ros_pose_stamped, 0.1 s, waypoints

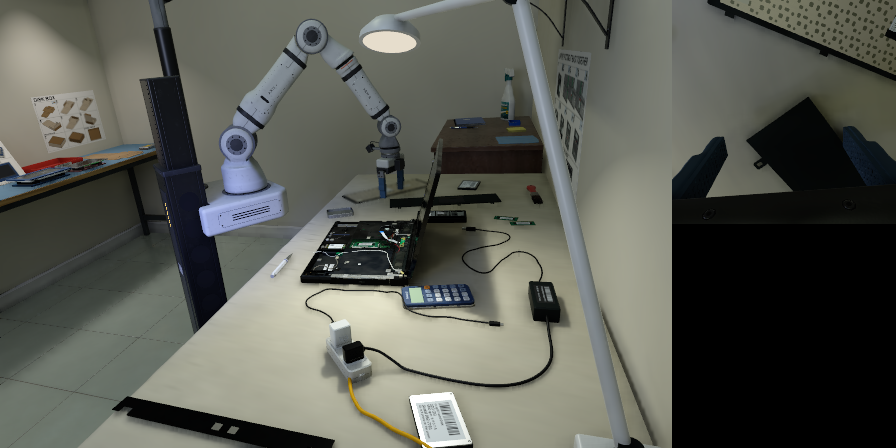R 508 -222 52, 0 0 -100, 94 35 0, 103. Base. Camera -404 -1427 505, 46 82 -35, 85 -52 -9
pose: {position: {x: 0.5083, y: -0.2224, z: 0.0515}, orientation: {x: 0.571, y: 0.821, z: 0.000, w: 0.001}}
gripper: {position: 0.1033}
base: {forward: 0.0000, left: 0.0000, turn_left: 0.000}

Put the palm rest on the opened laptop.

pose: {position: {x: 0.5209, y: -0.2337, z: 0.0567}, orientation: {x: 0.689, y: 0.725, z: 0.000, w: 0.001}}
base: {forward: 0.0000, left: 0.0000, turn_left: -0.001}
